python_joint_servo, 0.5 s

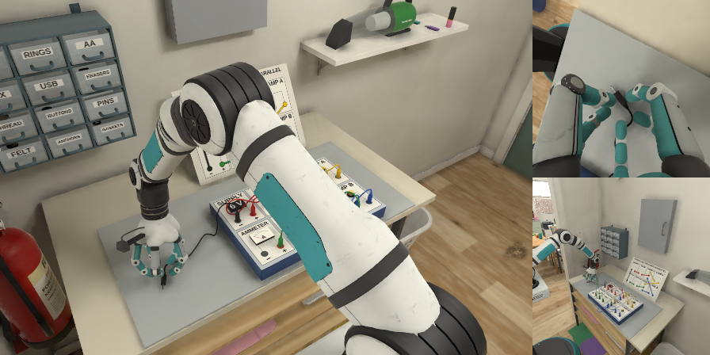R joints -11 56 83 13 55 29, 594 155 40, -26 14 -96, 86 -42 -29, 36, tips 0 -26 133, 24 -8 144, 15 21 132, -15 21 133, -23 -8 144. Torso joints 729. Base. Camera -35 255 811, 66 -41 -63, -52 -85 1
arm.servo_j([-0.198, 0.975, 1.450, 0.228, 0.960, 0.505])
arm.gripper.move(0.036)
arm.move_thumb(0.000, -0.026, 0.133)
arm.move_index(0.024, -0.008, 0.144)
arm.move_middle(0.015, 0.021, 0.132)
arm.move_ring(-0.015, 0.021, 0.133)
arm.move_little(-0.023, -0.008, 0.144)
torso.move(0.729)
base.move(0.000, 0.000, 0.000)

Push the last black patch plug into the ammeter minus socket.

arm.servo_j([-0.198, 0.996, 1.439, 0.230, 0.950, 0.502])
arm.move_thumb(0.000, -0.026, 0.132)
arm.move_index(0.018, -0.006, 0.142)
arm.move_middle(0.016, 0.021, 0.132)
arm.move_little(-0.017, -0.006, 0.142)
